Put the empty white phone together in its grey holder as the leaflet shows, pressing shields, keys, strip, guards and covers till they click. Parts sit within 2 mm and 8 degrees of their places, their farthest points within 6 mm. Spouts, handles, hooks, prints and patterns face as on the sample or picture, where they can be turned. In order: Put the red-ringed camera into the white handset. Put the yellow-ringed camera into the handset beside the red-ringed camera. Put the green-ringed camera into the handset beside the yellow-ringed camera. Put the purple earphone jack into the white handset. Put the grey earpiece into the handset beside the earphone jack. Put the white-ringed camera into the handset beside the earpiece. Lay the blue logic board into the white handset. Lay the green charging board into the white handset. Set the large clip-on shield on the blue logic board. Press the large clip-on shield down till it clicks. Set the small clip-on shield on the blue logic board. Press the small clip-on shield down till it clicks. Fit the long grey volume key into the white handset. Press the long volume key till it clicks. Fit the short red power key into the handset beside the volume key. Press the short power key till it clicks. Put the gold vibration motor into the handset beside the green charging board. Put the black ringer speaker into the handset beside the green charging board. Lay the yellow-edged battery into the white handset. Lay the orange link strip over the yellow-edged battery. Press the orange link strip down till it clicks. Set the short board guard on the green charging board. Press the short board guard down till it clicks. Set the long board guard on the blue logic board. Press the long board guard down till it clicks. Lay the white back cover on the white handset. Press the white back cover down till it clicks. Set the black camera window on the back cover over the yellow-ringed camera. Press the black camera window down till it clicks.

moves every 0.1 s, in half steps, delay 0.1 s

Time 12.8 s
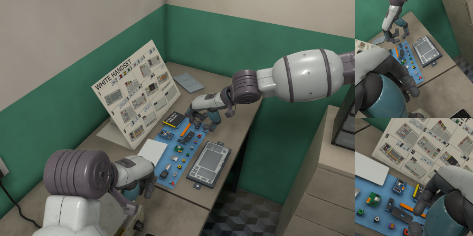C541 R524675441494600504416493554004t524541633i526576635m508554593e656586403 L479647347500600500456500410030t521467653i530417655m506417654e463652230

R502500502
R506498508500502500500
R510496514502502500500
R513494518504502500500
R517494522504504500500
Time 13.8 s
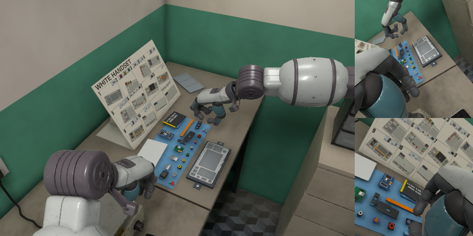C541 R529673448494600507418491557004t524541633i526576635m508554593e664605398 L479648347500600500456500410030t521467653i530417655m506417654e463652230

R500504506e491588482
R496506500498500498500e485586482
R490506496498498498500e481580483
R486506494498496500500e478572485
R486504492e476562487
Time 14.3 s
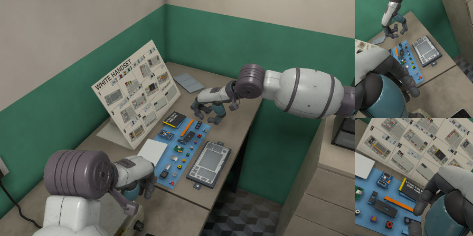C541 R529674449495600506418493557004t524541633i526576635m508554593e662627394 L479648347500600500456500410030t521467653i530417655m506417654e463652230

R488504492498498500500e478550489
R488502492498498500500e480538491
R492502494498498500500e486526494
Re492514496
R498502500
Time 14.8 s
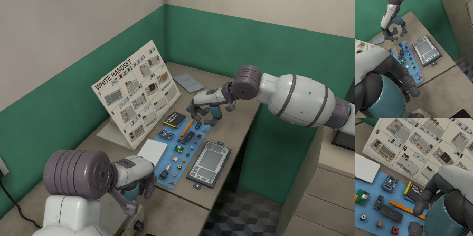C541 R526675447494600504417493555004t524541633i526576635m508554593e656639391 L479648347500600500456500410030t521467653i530417655m506417654e463652230

hold
hold
hold
R500492498 L502506506e496496498
R500486498 L504510512e492490498
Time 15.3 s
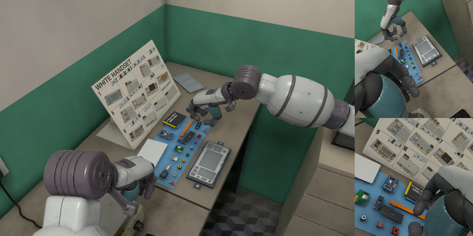C541 R526675447494600504417493555004t524541633i526576635m508554593e656640391 L479648347500600500456500410030t521467653i530417655m506417654e463652230

R500500498 L505514518e490486500
R500524500 L505514518e492486502
R500540500 L505514520e498494504
R500540500 L505514520
R500542500 L505514520502502500500
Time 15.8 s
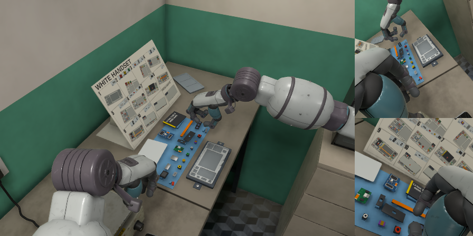C541 R525678447494600503417493555004t524541633i526576635m508554593e656641390 L480651351500600500456500410030t521467653i530417655m506417654e462649230

R500540500 L505514518
R500530500 L502512514
R500516500 L502508510
R500506500502498500500
L502502502
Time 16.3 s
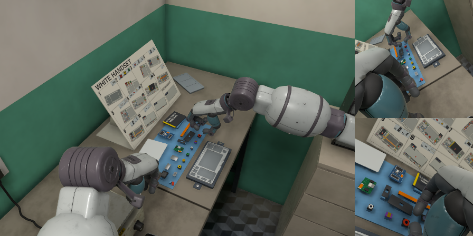C541 R526686447495600503417494555004t524541633i526576635m508554593e656645388 L481654355500600500455500411030t521467653i530417655m506417654e463650233

R500500500500500500500
hold
hold
R498504498
R496506496
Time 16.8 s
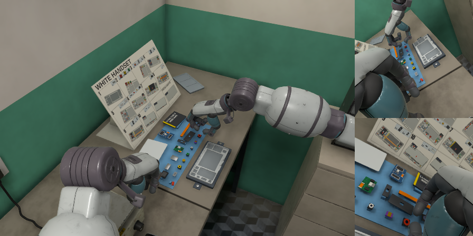C541 R526687447495600504416493554004t524541633i526576635m508554593e656645388 L481654356500600500455501411030t521467653i530417655m506417654e463650233

R496510494
R496510494
R496510494
R496510494
R496510494
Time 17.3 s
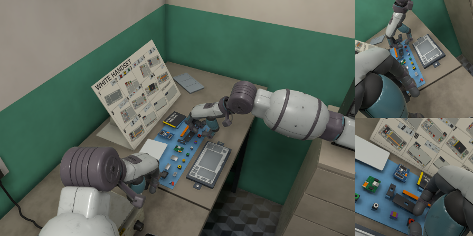C541 R524689445495600504416493554004t524541633i526576635m508554593e655647387 L481654356500600500455501411030t521467653i530417655m506417654e463650233

R496510496
R498508500
hold
hold
hold
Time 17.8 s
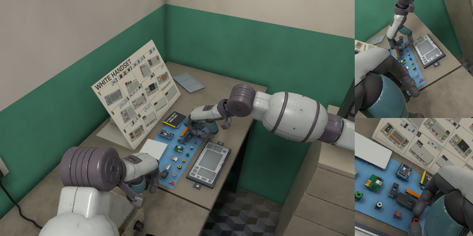C541 R524691445495600504416493554004t524541633i526576635m508554593e655648387 L481654356500600501455501411030t521467653i530417655m506417654e463650233

Rt500503500i500497500
Rt500506500i501495500
Ri501495500
Rt500504500i501495500
Rt500500499i500498499
R500502500t500502497i500496497m500500497
Rm500499496
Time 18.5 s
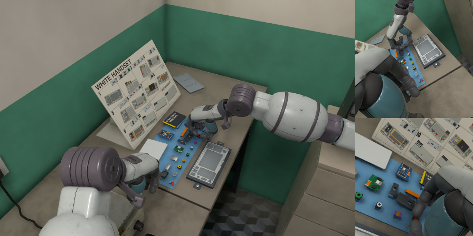C541 R524691445495600504416493554000t524544634i527572637m508554593e655648387 L481654355500600501455501411030t521467653i530417655m506417654e463650233

Rt501505498i501496498m500500496
Rm500500496
Rm500500496
Rm500500496
R500498500
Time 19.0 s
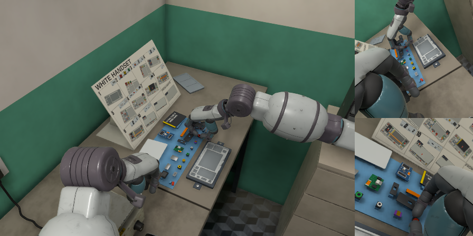C541 R524691445495600504416493554000t524544633i527572636m509554587e655648387 L481654355500600501455501411030t521467653i530417655m506417654e463650233

R500490500m500500496
R498480492
R495474476498500498500
R493478456m500501499
R488488434498500498500
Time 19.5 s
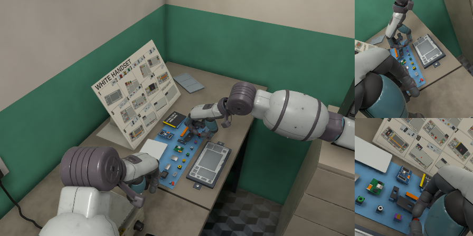C541 R523688442495600503416494554000t524544634i527572636m509554582e655647387 L481654356500600500455500411030t521467653i530417655m506417654e463650233

R486498418498500496500
R483500412
R481498413498500498500
R483500414498500496500
R483500416498500496500
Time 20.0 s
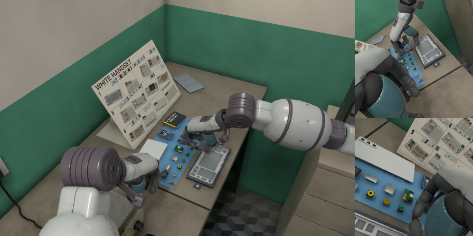C541 R520686422497600502416496555000t524544634i527572636m509555581e655650385 L481654356500600500455500411030t521467653i530417655m506417654e463650233

R483502416
R486502424498500498500
R488508440496500496500
R491512460
R495514482 L500500500
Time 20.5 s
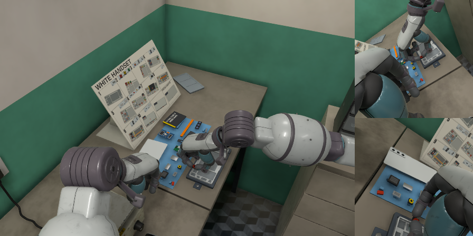C541 R516687402500600501416499555000t524544634i527572636m509555581e652655384 L481654355500600500455500411030t521467653i530417655m506417654e463650233

R500512494
hold
hold
hold
R500502500
R498506502
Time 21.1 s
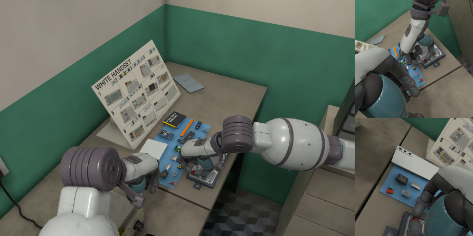C541 R516689399500600500416500555000t524544634i527572636m509555581e651656383 L481654355500600501455501411030t521467653i530417655m506417654e463650233

R496508502
R498508500
R500506500
R500504500
hold
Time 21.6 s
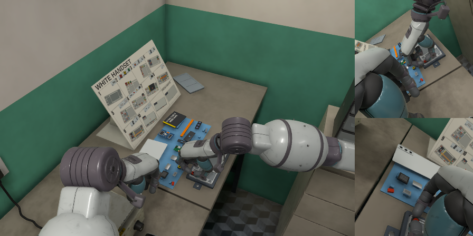C541 R515690399500600500416500555000t524544634i527572636m509555581e651657382 L481654355500600500455501411030t521467653i530417655m506417654e463650233

hold
Rt500503499i500498499
Rt500501500i500499500
Rt500499500i500501500
hold
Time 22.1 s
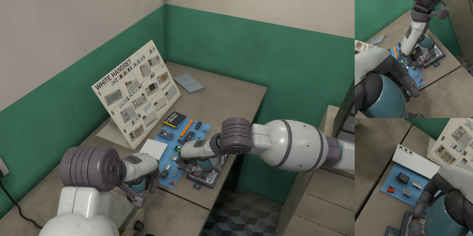C541 R515690399500600500416500555000t524543634i527572635m509555581e651657382 L481654355500600501455501411030t521467653i530417655m506417654e463650233

Rt500498500i500502500
Rt500499500
R500496500
R500488500i500502501
R500482502m500500502
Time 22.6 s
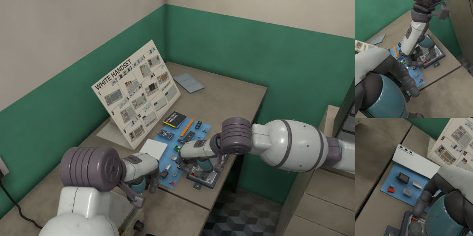C541 R515690399500600500416500555002t524542634i527573635m509555581e651657382 L481654355500600500455501411030t521467653i530417655m506417654e463650233

R504478506m500499506
R508480510i499500500m500499509
R508488512m500500507
R506496510m500500505
hold
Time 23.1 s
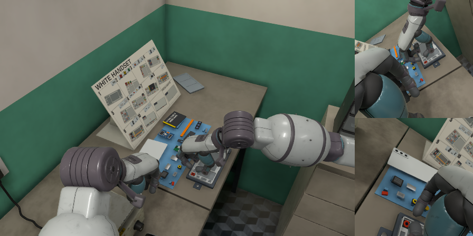C541 R517686401500600500416500555002t524542634i526575636m509554589e651655384 L481654355500600501455501411030t521467653i530417655m506417654e463650233

Rt500501499m500500502
hold
hold
R498494502t500499500m500500501
R494488504
R482486511502500502500
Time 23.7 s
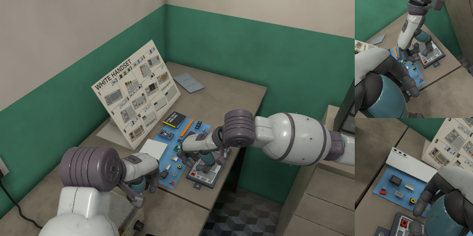C541 R517685402500600500416500555002t524542633i526575636m509554592e652654384 L481654355500600500455501411030t521467653i530417655m506417654e463650233

R472492517502500504500
R467496521504500506500
R467502521504500506500
R469508521504500506500
R473512519
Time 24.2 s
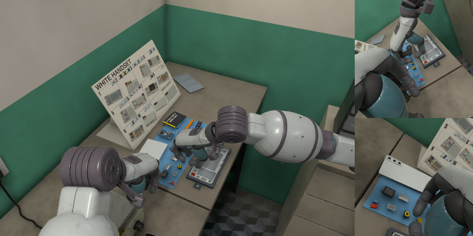C541 R510683406497600502416496555002t524542633i526575636m509554593e646656385 L481654355500600500455500411030t521467653i530417655m506417654e463650233

R482514511502500504500
R492512504
hold
hold
hold
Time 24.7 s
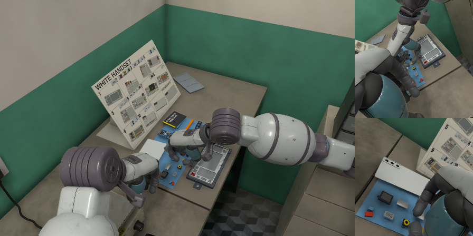C541 R506686409495600504416493555002t524542633i526575636m509554593e643659384 L481654355500600500455501411030t521467653i530417655m506417654e463650233

hold
R498506496
R496510494
R494512492
R494512494
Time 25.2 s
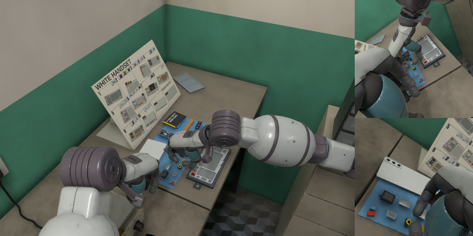C541 R505688408494600504416493555002t524542633i526575636m509554593e643659384 L481654355500600500455501411030t521467653i530417655m506417654e463650233

R496512494
R496512496
R498510496
R498508498
hold
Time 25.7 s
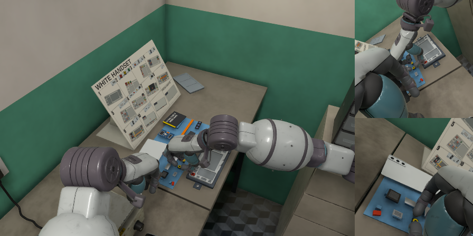C541 R504691407494600504416493555002t524542633i526575636m509554593e642661383 L481654355500600500455501411030t521467653i530417655m506417654e463650233

R500502500
Rt500502500i500497499
Rt500505500i501494499
hold
Rt500504500i500495500
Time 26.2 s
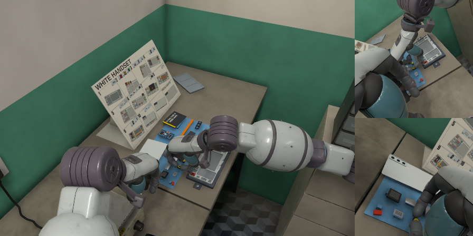C541 R504691407494600504416493555000t524544633i527571635m509554593e642662382 L481654355500600501455501411030t521467653i530417655m506417654e463650233

Rt500501499i500499499m500500499
Rt501503498i501497498m500500496
hold
Rt501504498i501496498m500500496
Rm500500496
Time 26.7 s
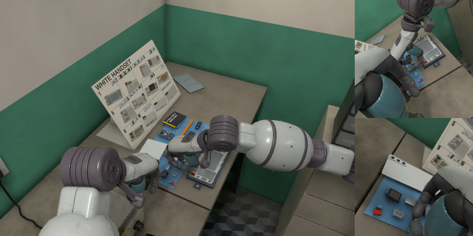C541 R504691407494600504416493555000t524544634i527571636m509554589e642662382 L481654355500600500455501411030t521467653i530417655m506417654e463650233

Rm500500496
Rm500500496
R500498500
R500492500m500500496
R502482500
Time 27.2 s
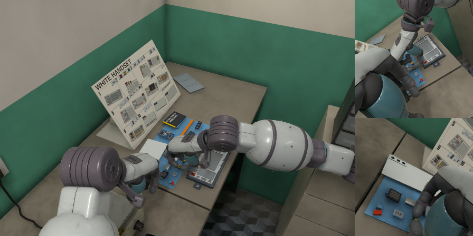C541 R504691407494600504416493555000t524544634i527571636m509554584e642662382 L481654355500600500455501411030t521467653i530417655m506417654e463650233

R514476496500500496500
R528476493498500494500
R538484491496500494500
R542496487496500496500
R544506489496500496500
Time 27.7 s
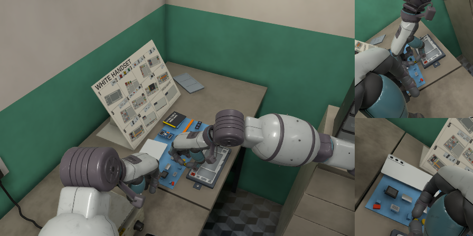C541 R510686405498600502416497555000t524544634i527571636m509554581e645658384 L481654355500600501455501411030t521467653i530417655m506417654e463650233

R538512489496500494500
R524514493
R508512498
R500506500
hold
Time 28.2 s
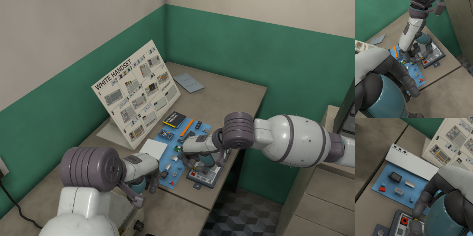C541 R517689403500600500416500555000t524544634i527571636m509554581e652655383 L481654355500600501455501411030t521467653i530417655m506417654e463650233

hold
R500502500
R500504500
R500508500
R500508500
R500508500
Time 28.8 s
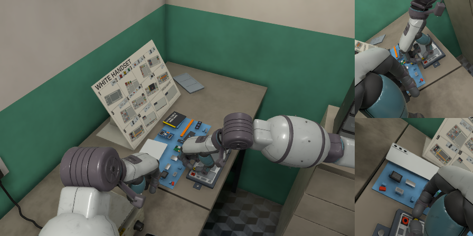C541 R517689403500600500416500555000t524544634i527571636m509554581e652655383 L481654355500600501455501411030t521467653i530417655m506417654e463650233

hold
hold
hold
Rt500502499i500498499
Rt500501500i500499500
R500496500t500499500i500501500
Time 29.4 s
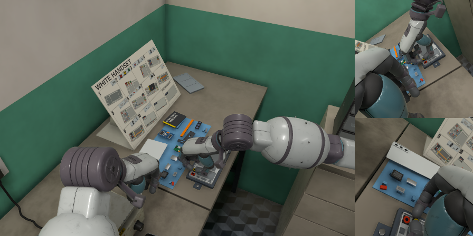C541 R517690403500600500416500555000t524544634i527571636m509554581e652656383 L481654355500600501455501411030t521467653i530417655m506417654e463650233

R500488500
R502480502t500498500i500502500
R504476508t500499500m500500505
R506480510m500500508
R506490510t500501500m500500508
